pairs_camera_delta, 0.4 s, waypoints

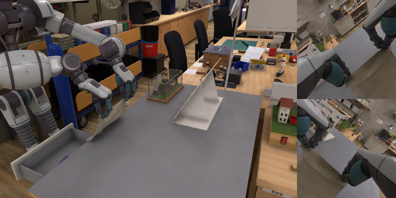R -199 64 1013, 3 90 43, 96 10 -28, 0, tips 22 45 155, 30 63 155, 6 60 154. L -113 -13 1167, 3 90 44, -79 -25 56, 0, tips 21 -49 153, 31 -64 155, 6 -60 154. Base. Camera 1506, -3 -90 -44

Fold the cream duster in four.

R: position x=+41 y=+26 z=-10 rotation rx=+0.2 ry=+0.1 rz=-0.2 thumb thumb_x=+2 thumb_y=+28 thumb_z=-10 index index_x=-1 index_y=-17 index_z=-7 middle middle_x=+1 middle_y=-7 middle_z=-3 | L: position x=+41 y=+26 z=-10 rotation rx=-0.1 ry=-0.4 rz=-0.5 thumb thumb_x=+3 thumb_y=-24 thumb_z=-9 index index_x=-2 index_y=+16 index_z=-7 middle middle_x=+1 middle_y=+7 middle_z=-4 | base forward=+0 left=+0 turn_left=+0.0
